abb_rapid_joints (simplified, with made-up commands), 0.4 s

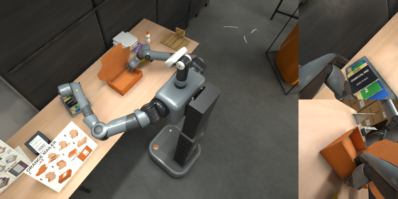R joints 26 43 -30 111 63 -62 -54, 589 -108 932, 45 0 -89, 0 100 0, 4, tips 16 37 123, 24 57 124, 6 58 124, -14 59 121. L joints 46 72 -37 86 72 -61 15, 686 414 1049, 0 0 -100, -99 10 0, 96, tips 17 19 118, 29 -110 122, 6 -113 122, -19 -113 118. Torso joints 688. Base. Camera -273 583 2237, 36 -36 -86, -75 -66 -4
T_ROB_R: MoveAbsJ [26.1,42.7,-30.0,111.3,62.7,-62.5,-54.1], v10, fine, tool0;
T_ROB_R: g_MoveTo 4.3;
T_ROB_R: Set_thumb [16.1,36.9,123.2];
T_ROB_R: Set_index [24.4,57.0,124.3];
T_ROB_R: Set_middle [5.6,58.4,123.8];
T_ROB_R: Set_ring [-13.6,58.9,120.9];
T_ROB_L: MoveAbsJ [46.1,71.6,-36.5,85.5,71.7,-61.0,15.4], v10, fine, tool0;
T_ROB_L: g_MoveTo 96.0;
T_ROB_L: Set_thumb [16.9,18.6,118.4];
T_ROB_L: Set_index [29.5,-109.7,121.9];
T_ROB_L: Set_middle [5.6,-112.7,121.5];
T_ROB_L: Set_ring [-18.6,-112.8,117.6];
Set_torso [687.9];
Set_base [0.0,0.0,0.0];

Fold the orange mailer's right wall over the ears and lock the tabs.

T_ROB_R: MoveAbsJ [26.0,42.7,-30.1,111.2,62.6,-62.4,-54.2], v80, fine, tool0;
T_ROB_R: g_MoveTo 0.0;
T_ROB_R: Set_thumb [20.0,53.8,117.3];
T_ROB_R: Set_index [23.4,45.3,119.6];
T_ROB_R: Set_middle [5.6,55.1,121.8];
T_ROB_R: Set_ring [-13.7,56.2,120.0];
T_ROB_L: MoveAbsJ [45.9,71.8,-36.4,85.9,71.7,-60.9,15.5], v80, fine, tool0;
T_ROB_L: Set_thumb [16.7,18.6,118.3];
T_ROB_L: Set_index [30.2,-113.7,119.8];
T_ROB_L: Set_middle [5.6,-112.7,121.2];
T_ROB_L: Set_ring [-18.2,-112.1,118.2];
Set_base [27.4,-0.2,-0.6];
